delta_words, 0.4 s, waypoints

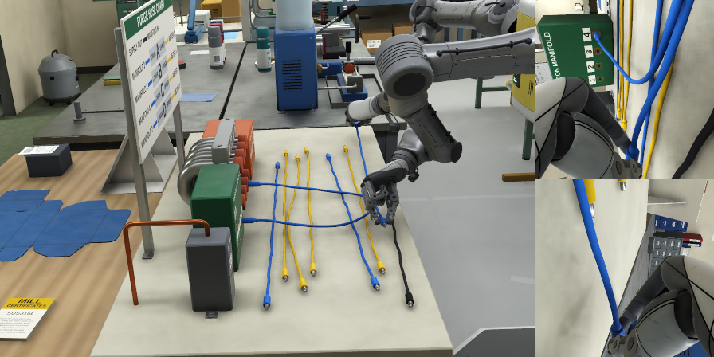R 260 676 2146, 0 57 82, -100 -4 3, 2, tips 16 37 135, 17 62 135, 7 48 68, -11 46 61. L 228 675 1403, -4 57 -82, 100 4 -2, 3, tips 16 -35 135, 17 -60 136, 7 -48 69, -11 -45 61. Base. Camera 724, -2 37 93, 100 5 0

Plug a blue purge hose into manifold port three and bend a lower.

R right 15 up 8 close 2t502516495i502486495m500500500r500501500 L right 18 up 8 close 3t503482495i503516494m500499499r500500500
